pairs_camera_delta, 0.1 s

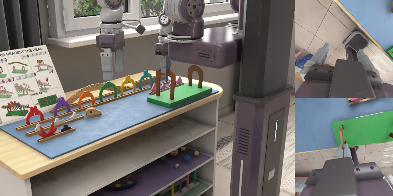R 80 -122 1595, -2 96 28, 69 -19 70, 5. L -104 -81 1119, 2 95 32, 25 -32 91, 94. Base. Camera 1280, -2 -95 -31

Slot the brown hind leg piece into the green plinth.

R: position x=+2 y=+2 z=+4 rotation rx=-1.4 ry=-1.0 rz=+1.1 grip=-5 | L: position x=+0 y=+0 z=+0 rotation rx=-0.1 ry=+0.0 rz=+0.0 | base forward=+0 left=+0 turn_left=+0.0
